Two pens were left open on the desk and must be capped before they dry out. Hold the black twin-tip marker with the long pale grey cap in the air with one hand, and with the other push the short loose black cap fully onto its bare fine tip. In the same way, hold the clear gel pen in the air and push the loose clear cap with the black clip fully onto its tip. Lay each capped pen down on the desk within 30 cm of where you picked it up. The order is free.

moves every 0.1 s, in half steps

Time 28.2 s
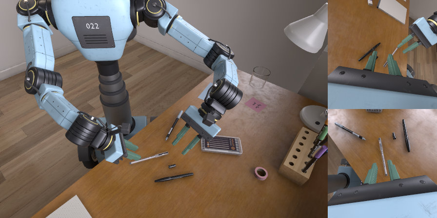C544 R484653353559579520532500405030e400610397 L517636346442573464429475565030e560608439

R503450518 L504522508492530487500
R504454520e492502498 L502524507492530485500
R504458527 L500524506492530487500
R504470527 L503524505492530487500
R501482521 L503528505492530487500
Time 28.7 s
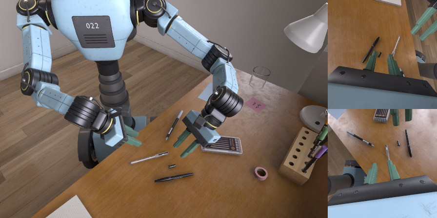C544 R484641359559579520532500405030e397611396 L518642348443578475448489585030e558609435

R502490513 L501528504492530487500
L499528504492528487500
L499526502494522487500
L500520500496514492500
L500512500497508495500
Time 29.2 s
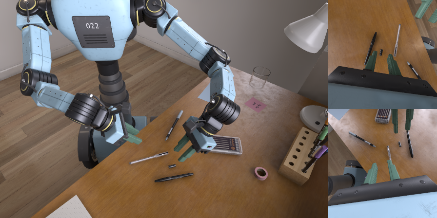C544 R485640360559578520533500405030e396612396 L517649348446582483469499595030e556609432

hold
hold
hold
L494506498
L487516496
L482532492500502500500
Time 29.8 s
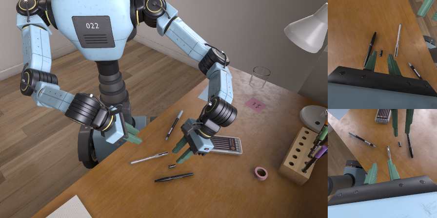C544 R485640360559578520533500405030e396612396 L516652348447583483470500595030e555610432

L480544491
L485546495
L490542497
L496532499
L498524499
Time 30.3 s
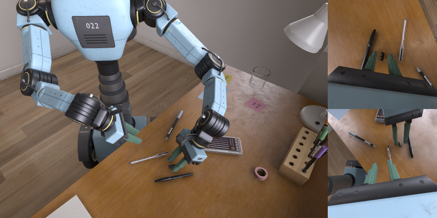C544 R485640360559578520533500405030e396612396 L513663347447583483470500596030e551614430

L500514500
L500508500
hold
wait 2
L500502500500500500469
hold
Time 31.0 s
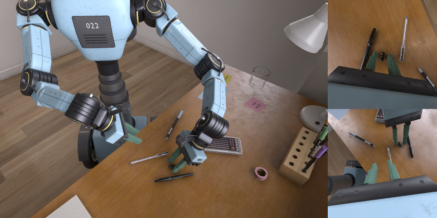C544 R485640360559578520533500405030e396612396 L513664347446583483471500596029e551615430

hold
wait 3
L500500500
R494498500500504500500 L498488499
R486496498500510500500 L496472499502498501500
R472494495500518500500 L487454496500490500500
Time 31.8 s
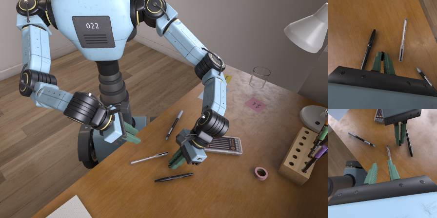C544 R483640360559578518529500404030e394613396 L512661347447583483470500595009e551614430

R463492492500526500500 L477446493500480500500
R456490492500530500500 L466448489500472500500
R454488492500530500500 L458454487502466501500
R454488492500532500500 L450466486502464501500
R454488492500532500500 L442472484500464500500
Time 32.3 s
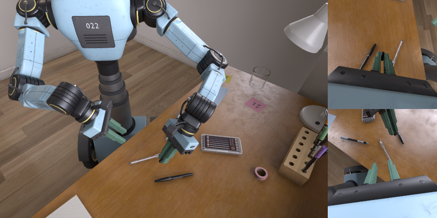C544 R472637358562579501503500400030e380619397 L503649343453583470446500584009e553612430

R454488492501532498500e460522512 L436482484500464500500
R454488492501532498500e464520514 L432488482500464500500
R454490494502532501500e465516512 L430496484500464500500
R452490491502530501500 L430502484500464500500
R452490491500530500500 L432510482502464501500
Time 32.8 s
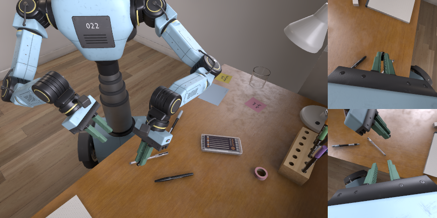C544 R459634356560579484473500404030e370624400 L484646339466583456421500562009e545615424

R452488491500532500500 L432516482502464501500
R452488493500532500500 L436522484500464500500
R452488493500532500500 L442528485500464500500
R452490493500532500500 L447534487500464500500
R451490490500532500500 L453540489500464500500
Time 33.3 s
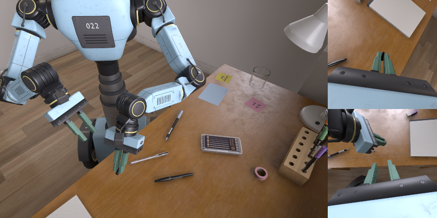C544 R446631353552578467446500416030e362626403 L468652334482583447405500533009e529621416

R451488490500532500500 L461544492500470500500
R450488492499530502500 L470546495500480500500
R454488494499530502500 L482542496500490500500
R456490494500528500500e489506509 L490534499
R466492495500520500500 L496522499
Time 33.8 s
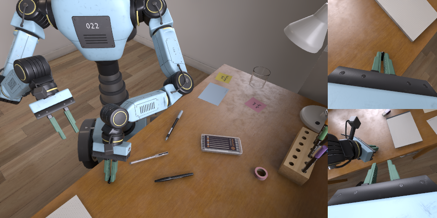C544 R433627351540578453424500435030e356626405 L461663333490583444401500517009e519626415

R476494496500510500500 L500512500
R489498496500504500500 L500512500
R496502499502502501500
hold
R501500498
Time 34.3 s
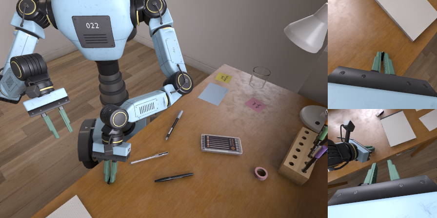C544 R430627351538579451421500439030e355627406 L461663333491582444401500517009e519627415

hold
hold
hold
R499502496
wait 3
L500508500
L500504500503500499521
R500500500 L499502502
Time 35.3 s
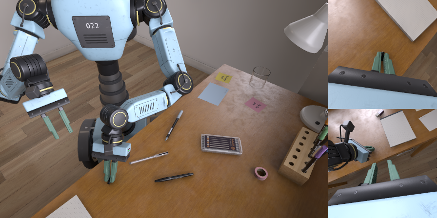C544 R430627350538579451421500439030e355626406 L461663333491582444401500517009e519627415

hold
hold
R503500499 L504500499
R505502497500502500500 L507488498
R509502497500506500500 L511470499
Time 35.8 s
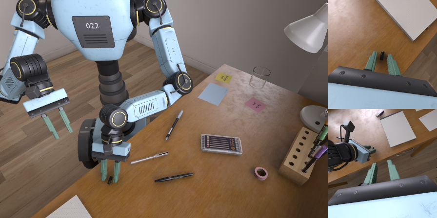C544 R430627350537579451421500439030e356626405 L461662333491583445401501516030e519626415

R518502495500512500500e514492490 L519444506500502500500
R527504494500518500500e516482482 L531426516502504501500
R534506492500520500500e520478477 L546422527502506501500e546480506
R535508490500522500500e524478476 L557428539504506499500
R537508491500522500500e528476478 L564440550504506499500
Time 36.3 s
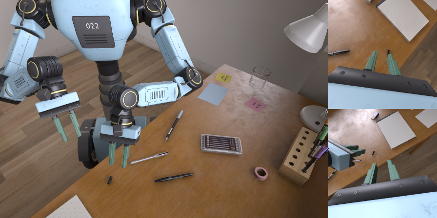C544 R438628348529579446412500453030e361622401 L471645339489584446402500520030e530621416

R537508491501520498500e530474478 L567448553503508499500
R537510489501520498500e532474479 L571460561504508499500
R539512489500522500500e536474478 L572466565504506499500
R539514489500522500500e540474481 L573474568505506497500
R537516489500522500500e541474484 L572482569505506497500
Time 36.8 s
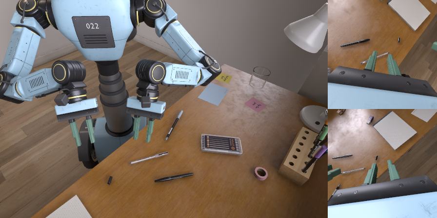C544 R448631346518579441404500471030e371615395 L490634355487585449403501525030e549615428

R535516488500520500500e540474486 L572488571504506499500
R535518490500520500500e540476488 L571492573503506499500
R532520491500520500500e539476489 L570498575503506499500
R528524490500522500500e540476492 L567504578504506499500
R526526490500522500500e537478495 L565512580504508499500
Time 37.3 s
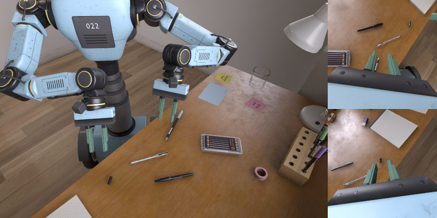C544 R457637343505579439400500491030e382608392 L508632375485587453405501531030e567604452

R524528491500520500500e539480498 L561518578504508499500
R518530491500520500500e536482499 L555528578505508497500
R514534490501522498500e536482499 L544538579505508497500
R509536490501520498500e534486500 L523552572507508498500
R506536494500518500500e528490503 L504560560506508500500
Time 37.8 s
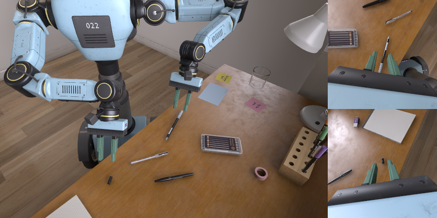C544 R461645340493579439401500511030e392604392 L521641396483589458407501538030e575570474

R504530495500512500500e521490500 L490552537504508499500
R501520496500506500500e511494499 L486534517
R499510497 L488516505
hold
hold
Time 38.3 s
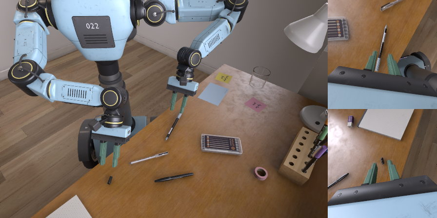C544 R462650339489579439401500517030e395602392 L518649401482590460409500541030e575572474

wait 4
R499500502
hold
hold
hold
R499506491 L497508495
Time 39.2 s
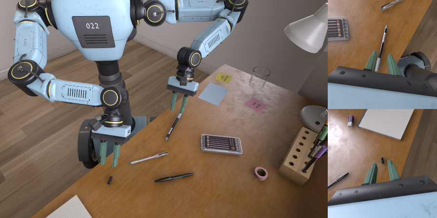C544 R462650340490579439401500517030e395602392 L519649401482590460409500541030e575572474

R499514483500498500500e503488497 L497516489
R500528475500494500500e503488497 L495532482500502500500
R500540468500494500500e508502502 L496546480
R500548475 L497550484
R501544484500498500500 L499544491
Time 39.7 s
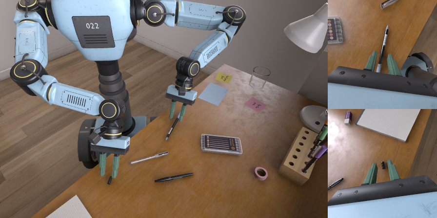C544 R461658333491579439401499514030e397603392 L517658397482590461409500542030e575586472

R499532491 L499534496
R499524497e506502502 L499524497
R500516500e503494499 L500514500
R500508500e503492499 L500508500
R500508500e500496500
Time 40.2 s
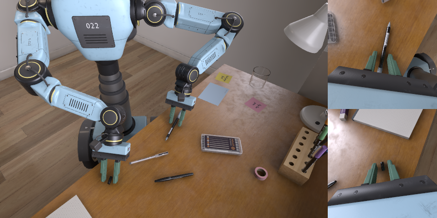C544 R461663332492579439401500513030e398603393 L517664396482590460409500542030e574591471

hold
hold
hold
R500504500 L500504500
R500502500503500499470 L500502500502500501470
hold
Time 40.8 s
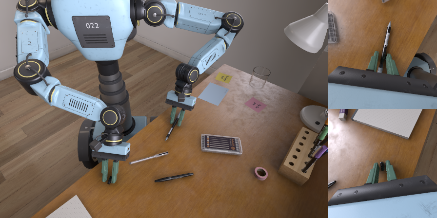C544 R461663332491579439401499513013e398602393 L518664396482590460409500542015e574591471

hold
hold
R500500500 L497498501
R500488500 L498486499
R502472501500498500500 L499470496498502499500
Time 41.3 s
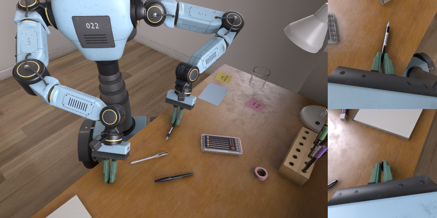C544 R461662332492579439401500513009e398602392 L517662396482590461409500542009e574590471

R503458503501490498500 L502456488494512498500
R506452508501480496500 L504452480491522495500
R509454511502472494500 L505454470487530494500
R512462514502468492500 L505458464485532493500
R515466518502466492500 L507462458485534493500
